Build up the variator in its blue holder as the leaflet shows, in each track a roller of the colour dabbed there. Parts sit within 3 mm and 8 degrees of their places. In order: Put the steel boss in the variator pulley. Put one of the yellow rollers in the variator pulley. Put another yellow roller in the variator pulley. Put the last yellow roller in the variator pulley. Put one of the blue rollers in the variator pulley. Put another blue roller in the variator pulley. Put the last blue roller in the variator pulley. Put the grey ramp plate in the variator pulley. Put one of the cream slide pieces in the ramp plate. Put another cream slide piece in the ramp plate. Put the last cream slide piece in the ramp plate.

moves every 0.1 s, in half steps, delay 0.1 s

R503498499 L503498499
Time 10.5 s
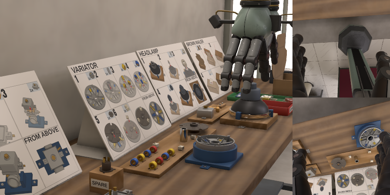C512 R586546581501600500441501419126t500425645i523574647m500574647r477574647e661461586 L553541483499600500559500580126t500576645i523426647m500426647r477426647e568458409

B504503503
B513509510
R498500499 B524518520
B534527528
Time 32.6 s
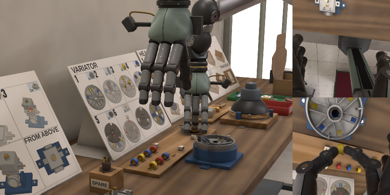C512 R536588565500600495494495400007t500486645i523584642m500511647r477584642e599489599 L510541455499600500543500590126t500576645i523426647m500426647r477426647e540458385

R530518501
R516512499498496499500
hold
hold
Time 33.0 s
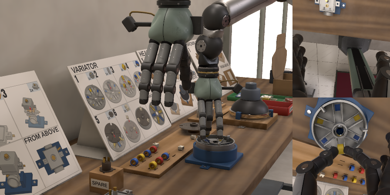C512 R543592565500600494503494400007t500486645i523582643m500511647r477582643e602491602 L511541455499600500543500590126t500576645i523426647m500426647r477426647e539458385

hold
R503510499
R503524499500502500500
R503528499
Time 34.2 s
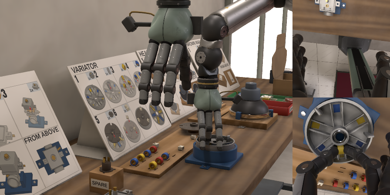C512 R543600564500600495502495400007t500486645i523582643m500511647r477582643e600495602 L510541455499600500543500590126t500576645i523426647m500426647r477426647e539458385

hold
Rt500503499m500495498
Rt500499500m500499500
Rm500501500
Rt500499500
Rt500498500m500500499
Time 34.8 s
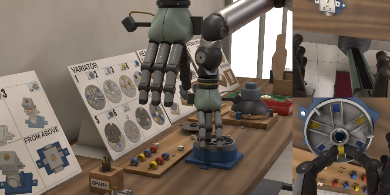C512 R543600564500600495502495400009t500486645i523582643m500513648r477582643e600495602 L510541455499600500543500590126t500576645i523426647m500426647r477426647e539458385

Rm500501499
Rt500494500m500504499
Rt500493501m500504500
Rt500493501m500502500
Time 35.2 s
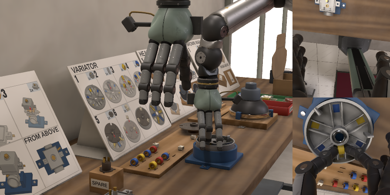C512 R543600564500600495502495400012t500485644i523582643m500515647r477582643e600495602 L510541455499600500543500590126t500576645i523426647m500426647r477426647e539458385

Rt500494501
R504490502t500494501
R504476502t500494501
R487466499500506500500t500496501i500503499m500501500r500503499
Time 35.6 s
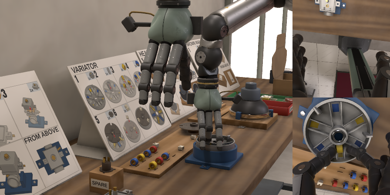C512 R543599564500600495502495400018t500481644i523582643m500517647r477582643e600494602 L510541455499600500543500590126t500576645i523426647m500426647r477426647e539458385

R459466490500514500500t500502500i500510494r500510494e470480475
R432476480500522500500i500513492r500513492
R414486476500528500500t500504500i500512492r500512492
R406494474500530500500t500502500i500510493r500510493
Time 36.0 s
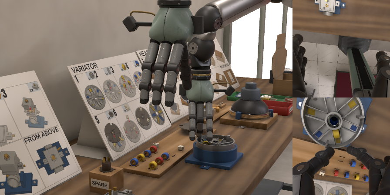C512 R532592562500600495490495401020t500479645i523593637m500517647r477593636e592492596 L511541455499600500543500590126t500576645i523426647m500426647r477426647e540458385

R405498476500532500500i500507494r500507494
R408500475499530502500
R410504476501530503500i500502498r500502498
R418514477501526503500e436524433
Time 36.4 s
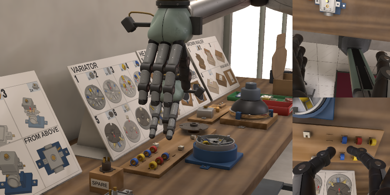C512 R514592557499600495469495405019t500481645i523601631m500518647r477601631e580494587 L510541455499600500543500590126t500576645i523426647m500426647r477426647e540458385

R433524482499520502500i500501499r500501499e448526441
R452528489499512502500
R476526495
R491516500501502503500
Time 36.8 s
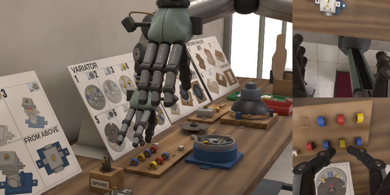C512 R498597553498600495455495411019t500481645i523602629m500518647r477602629e569500574 L510541455499600500543500590126t500576645i523426647m500426647r477426647e540458385

hold
hold
R503498499
hold
